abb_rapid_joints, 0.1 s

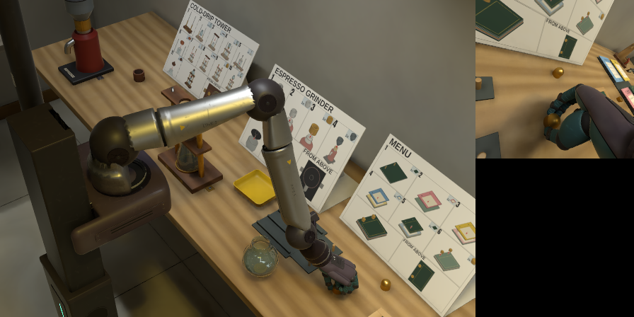R joints 21 81 -26 88 -24 -25 52, 473 -359 15, -1 0 -100, 71 -70 -1, 19, tips 15 28 124, 24 61 125, 6 62 126, -10 41 62, -21 40 56. Torso joints 824. Base. Camera -359 -1049 1377, 44 61 -65, 81 -59 0
MoveAbsJ [21.4,81.1,-26.0,88.2,-24.0,-25.3,52.0], vmax, fine, tool0;
g_MoveTo 18.7;
Set_thumb [15.1,28.2,124.3];
Set_index [24.2,61.4,125.4];
Set_middle [6.4,62.3,125.5];
Set_ring [-9.7,40.5,61.8];
Set_little [-21.0,40.1,56.0];
Set_torso [823.8];
Set_base [0.0,0.0,0.0];

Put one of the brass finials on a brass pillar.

MoveAbsJ [21.5,79.5,-25.9,89.5,-24.8,-25.1,52.0], vmax, fine, tool0;
g_MoveTo 3.6;
Set_thumb [17.2,44.3,119.2];
Set_index [22.6,53.3,122.8];
Set_middle [5.4,53.3,121.4];
Set_ring [-9.7,40.5,59.7];
Set_little [-20.3,40.6,55.2];
Set_base [0.1,0.1,0.0];
